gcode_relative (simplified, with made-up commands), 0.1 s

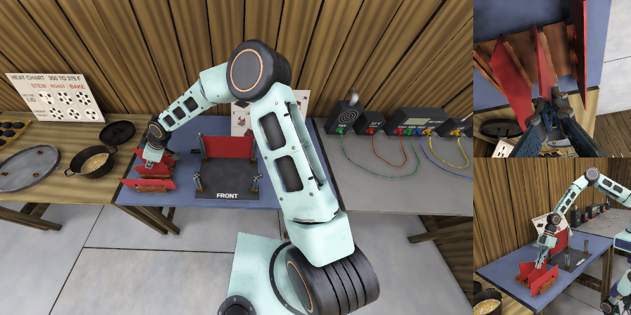R 316 593 125, -5 52 -85, -99 -16 -5, 2. Head 11 54. Camera -8 149 729, 58 11 -81, 19 -98 0

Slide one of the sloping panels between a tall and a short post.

G91 G1 X-0.1 Y-0.2 Z1.9 A0.0 B0.0 C0.0 S0.0
